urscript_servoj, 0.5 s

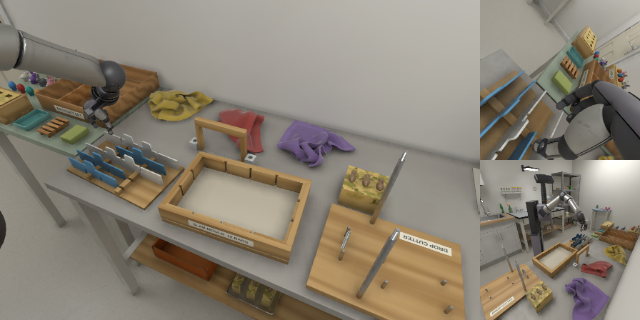R joints 130 -3 -39 93 -99 65 60, 523 -267 148, 0 0 -100, 70 72 0, 32, tips 13 9 105, 13 69 105, 5 37 63, -9 34 56. Torso joints 766. Base. Camera -239 -484 651, 71 -17 -68, -25 -97 -2
servoj([2.2733, -0.0604, -0.6832, 1.6239, -1.7356, 1.1422, 1.0512])
rq_move(154)
set_thumb([0.013, 0.009, 0.105])
set_index([0.013, 0.069, 0.105])
set_middle([0.005, 0.037, 0.063])
set_ring([-0.009, 0.034, 0.056])
set_torso([0.766])
set_base([0.000, 0.000, 0.0000])

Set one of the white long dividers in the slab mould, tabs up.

servoj([2.2596, -0.0548, -0.6692, 1.6312, -1.7203, 1.1345, 1.0225])
rq_move(155)
set_thumb([0.013, 0.008, 0.104])
set_index([0.013, 0.070, 0.105])
set_middle([0.005, 0.037, 0.062])
set_base([0.000, 0.000, 0.0001])
